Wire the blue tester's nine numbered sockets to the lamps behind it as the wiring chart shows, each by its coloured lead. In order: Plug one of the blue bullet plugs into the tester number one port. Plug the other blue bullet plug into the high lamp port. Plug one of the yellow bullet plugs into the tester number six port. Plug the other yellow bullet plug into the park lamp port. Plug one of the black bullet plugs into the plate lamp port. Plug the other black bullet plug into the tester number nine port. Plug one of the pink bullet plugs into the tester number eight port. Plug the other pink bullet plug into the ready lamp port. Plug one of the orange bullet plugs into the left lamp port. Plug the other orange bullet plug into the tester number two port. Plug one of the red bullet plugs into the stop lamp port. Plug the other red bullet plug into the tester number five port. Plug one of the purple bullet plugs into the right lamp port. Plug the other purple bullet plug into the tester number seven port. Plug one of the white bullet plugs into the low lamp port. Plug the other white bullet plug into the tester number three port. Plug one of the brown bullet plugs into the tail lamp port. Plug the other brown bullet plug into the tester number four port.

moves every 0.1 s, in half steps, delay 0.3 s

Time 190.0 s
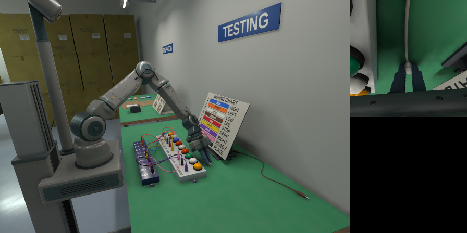C516 R535625467534583456579500561010e458510502

R460406517512492533500
R451412524513490535500
R441422528515490534500
R429436532515490534500
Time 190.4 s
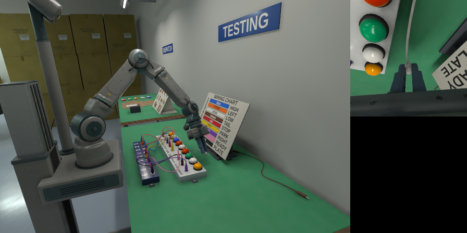C516 R529609469521590462576509564010e453493485

R423450537516490535500
R418464540516490535500
R415476540516492533500
R414486541518492531500
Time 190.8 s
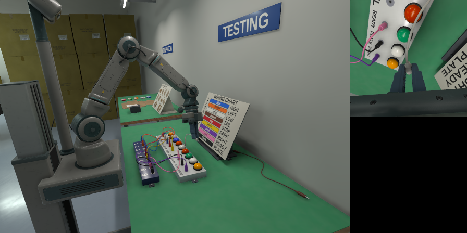C516 R516593475501596473567519571010e447483474

R414492541519490533500
R414496541519490533500
R415496540521490532500
R415494540521490532500
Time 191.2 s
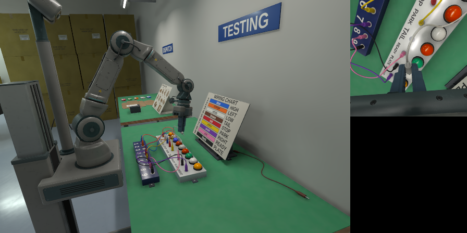C516 R496588485477596486555525580010e443480469

R415494540522492531500
R417496539521492529500
R417498539523492528500
R417502539524492529500
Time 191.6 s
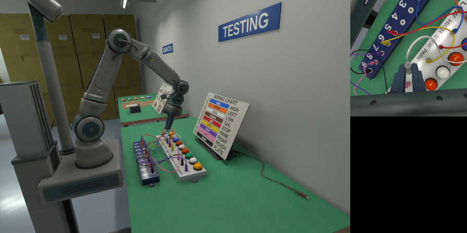C516 R480587492459591496545524586010e441478467

R420510536524492529500
R426526534523492528500
R433542530525494527500
R448560523525494527500
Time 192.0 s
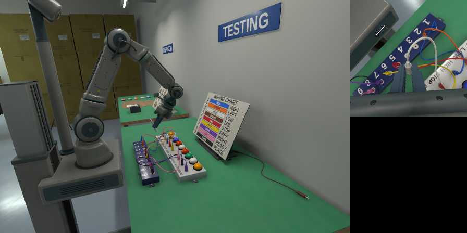C516 R460588501439579509534516593010e442479467

R465570513523494525500
R482570506520496520500
R491560502515498514500
R497548500510498507500
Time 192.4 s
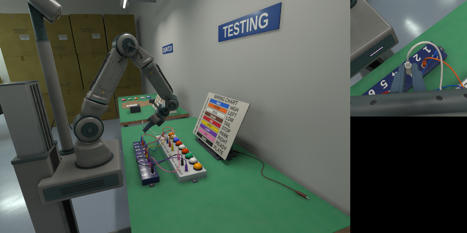C516 R449597506426565517527506596010e455487471

R499536498
R502518499
R500504500500500500500
R500500500
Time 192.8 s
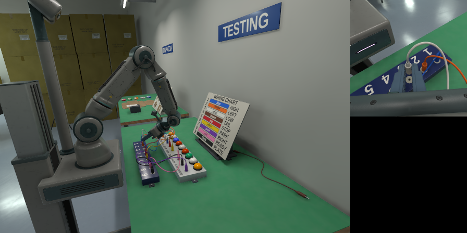C516 R447610507420556521525499597010e466497473

hold
hold
R500506497
R499512496499500498500
R499514496
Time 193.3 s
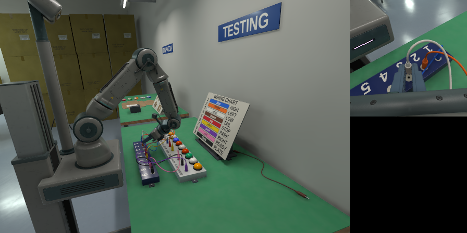C516 R447611507420556522525499597010e466498474

R499516498
R500518500
R500518500
R500512500
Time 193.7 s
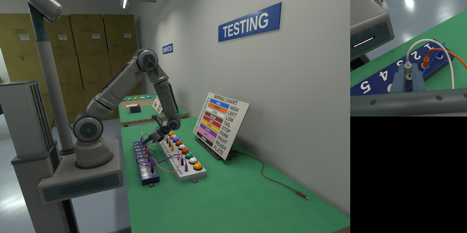C516 R447613506420556521525499597010e468499474

hold
hold
R502516499499500496500
R502528499
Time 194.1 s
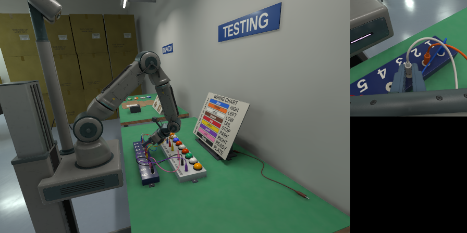C516 R447616506420556521525499597010e469501475

R502530499
R502530499498500494500
R502528499
R502526499496500491500
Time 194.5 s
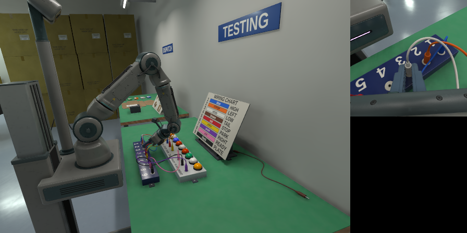C516 R447617506419555522525498597010e471503475

hold
hold
R502518499497502492500
R500510500496502495500
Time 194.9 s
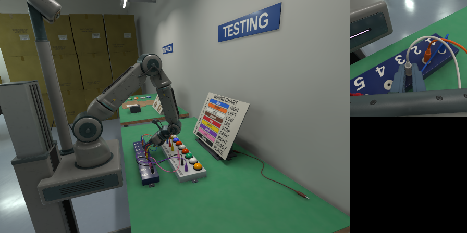C516 R447618506419555522525499597010e471504475

R500502500
R500496500498500497500
hold
hold
R502494499501500502517
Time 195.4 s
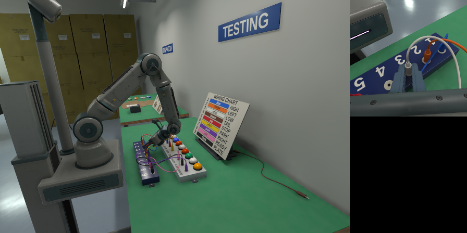C516 R447618506420557521526500597010e470503475

hold
hold
hold
R502500499
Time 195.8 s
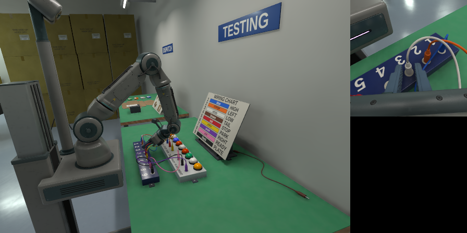C516 R447617506420556522526499597027e470502475

R516486495
R535470490
R551446485502496496500
R560426483506492491500
R559422482508486484500
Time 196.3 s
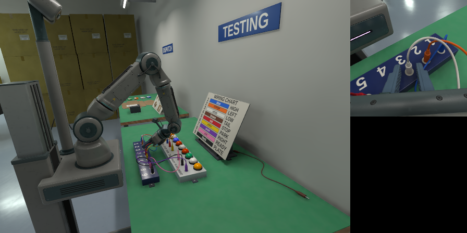C516 R450615506420556522526499597027e469500473

R553430481511480477500
R557444476511476475500
R564458468511474475500
R570472461511472475500
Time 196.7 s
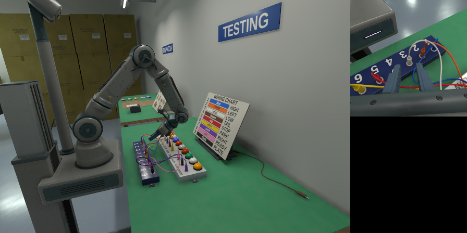C516 R462601502424562518518493598027e461491468

R572480457509470476500
R570488453508470477500
R572494452509470478500
R572498452507470480500
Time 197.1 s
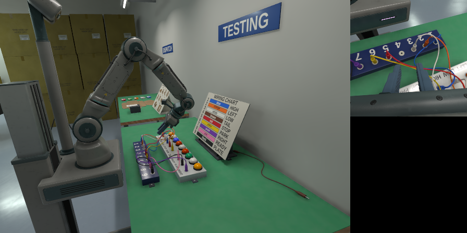C516 R478592493436576509493482598027e457486464

R572500452506468478500
R572502452503466478500
R572500452502466479500
R572500452501466482500
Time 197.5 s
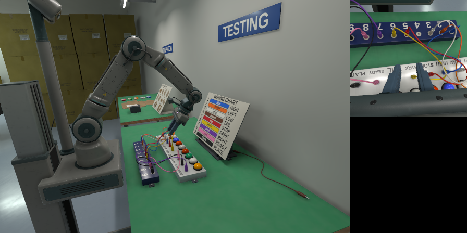C516 R493591483448585501468480593027e458487461

R572500452501466482500
R572500452500466483500
R572500452498466484500
R572500452497466482500
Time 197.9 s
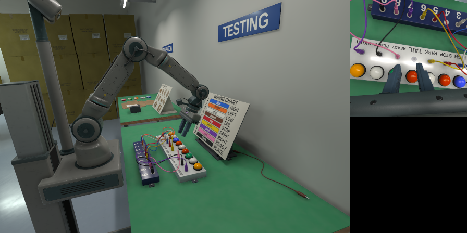C516 R506591474460591492446484583027e461488459

R570500451495464484500
R572500452494464485500
R573500454493464488500
R573500451492464489500
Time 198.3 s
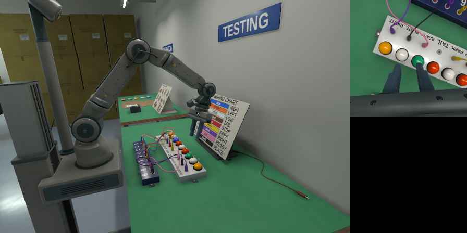C516 R522591464475595482426493566027e464490457

R573500451491464487500
R572500452489464488500
R572498452489464488500
R572500452487466489500
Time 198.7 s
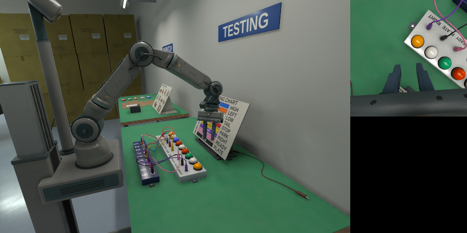C516 R540591452492595471409504541027e468494455

R572500452486466491500
R572500452484466492500
R570498451481466491500
R570500451480466493500
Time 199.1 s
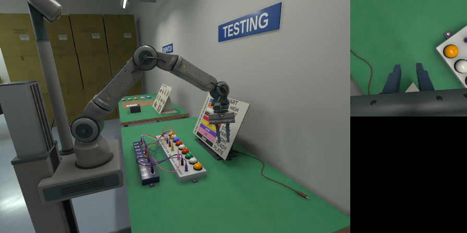C516 R553591444505593464403513519027e473498453

R573500454481466494500
R573504454479468495500
R572506452476468495500
R570514453476468495500
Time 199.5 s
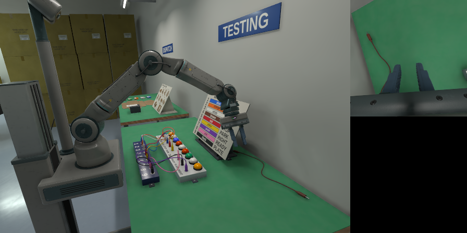C516 R570591432522586454402519488027e478504452

R568520455476470495500
R567530456475472496500
R565540460473472497500
R560550463472472499500
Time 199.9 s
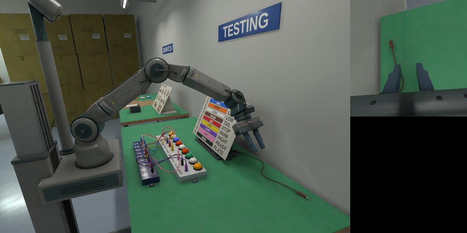C516 R584593423534578448408518466027e484513451

R555554467472474499500
R547556473472476499500
R539556479474480499500
R530550483482486499500
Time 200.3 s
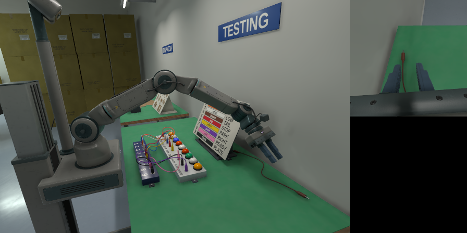C516 R599603414548565441418508443027e492527451

R521538487490492500500
R511522495
R503506498499498498500
R500500500
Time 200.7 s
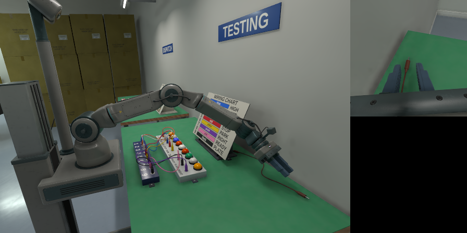C516 R605614409554557438425500434027e496540452

hold
R502502499
R508510491
R517520483501496502500
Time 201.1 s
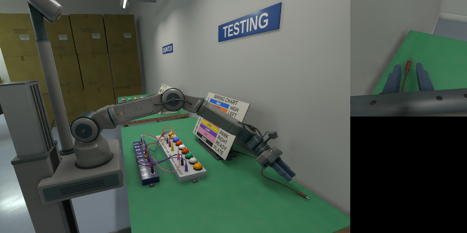C516 R606615409555556438425500433027e496541452

R525528477503494500500
R527532475503492500500
R523534481503492500500
R518532484503494500500
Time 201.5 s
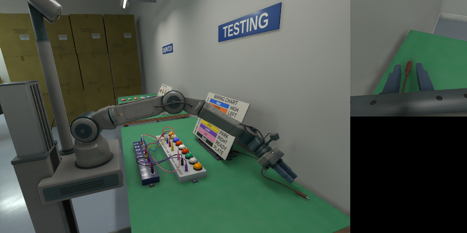C516 R608617407556557439427500432027e497547448

R512528489
R508524494
R505518496
R502512499
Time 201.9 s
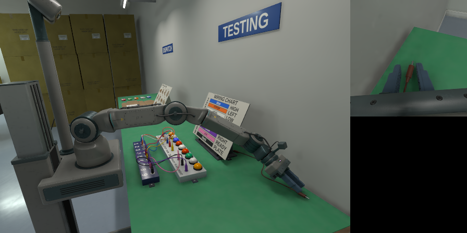C516 R613625403558558443430501429027e498557443

R500508500
hold
hold
R500502500500500500473
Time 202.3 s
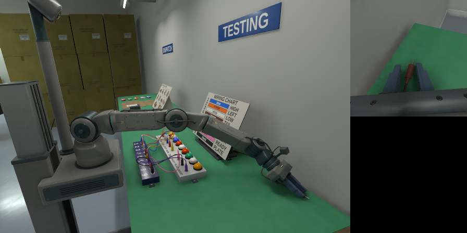C516 R614628402558558443430501429027e499560442

hold
hold
hold
hold
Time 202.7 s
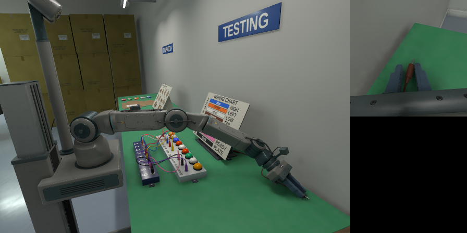C516 R614628402559558443430501429011e499560442

hold
R494482499
R492458499503500500500
R486426498510502500500
R481408494517504500500
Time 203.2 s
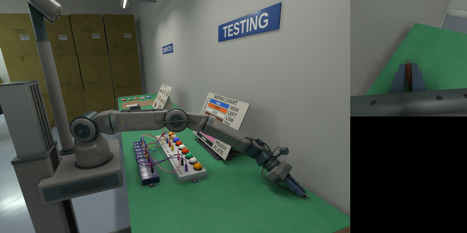C516 R613627402558558443430501429010e499558443

R477396492520504500500
R472394493521504502500
R467394492522506503500
R465392489524506502500
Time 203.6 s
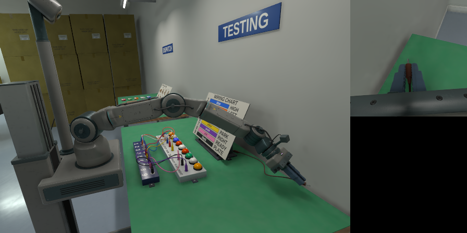C516 R610609401558563448428508431010e495538440

R461394487523506501500
R456398488521506502500
R452400488522506503500
R448402486522508503500
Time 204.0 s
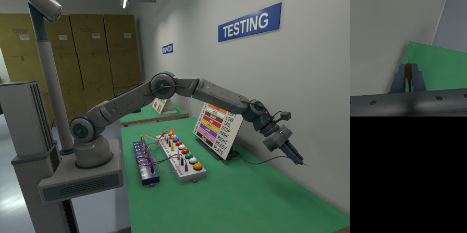C516 R601583399555572458425520437010e486518432

R437408485522508503500
R427416484522508503500
R415426486522508503500
R407438489522508503500
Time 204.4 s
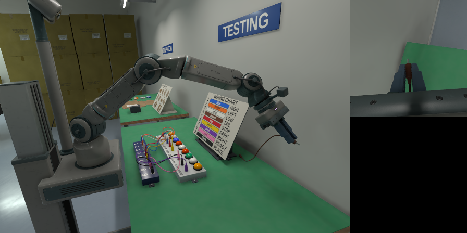C516 R591565397552579466422527443010e474503424

R398452490522508503500
R391462491524508505500
R387472491524508505500
R386480494524508505500
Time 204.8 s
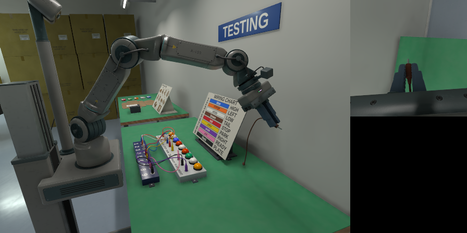C516 R571551394549584476419534453010e457488420

R385486495525510507500
R384488498523510508500
R385494512523508508500
R389502527523508508500
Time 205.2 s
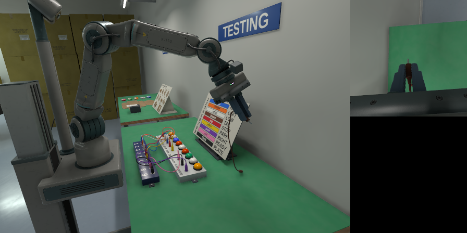C516 R547546393545588488415539464010e437477420

R400516549523510508500
R414528568523510508500
R434538586524510509500
R451544596524510509500
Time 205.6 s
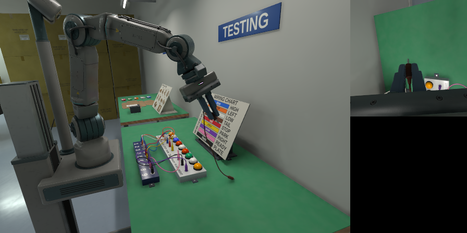C516 R522547401540592502411539478010e421471429

R463548602523510511500
R467548604523510511500
R470550604523510511500
R470550601522510509500
